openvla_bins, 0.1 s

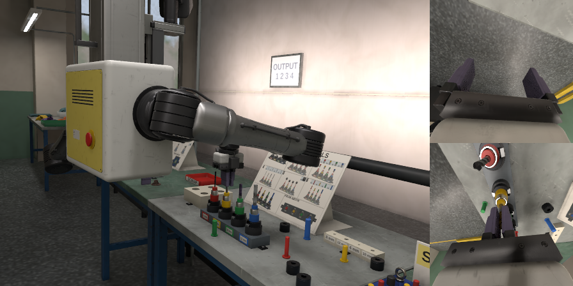R 44 136 1268, -4 99 13, 88 -3 48, 7. L -298 142 1445, -4 99 13, 62 13 -78, 94. Base. Camera 458, 4 -99 -13

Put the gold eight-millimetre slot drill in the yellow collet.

128 132 128 128 128 128 0 128 128 128 128 128 128 255 128 128 128
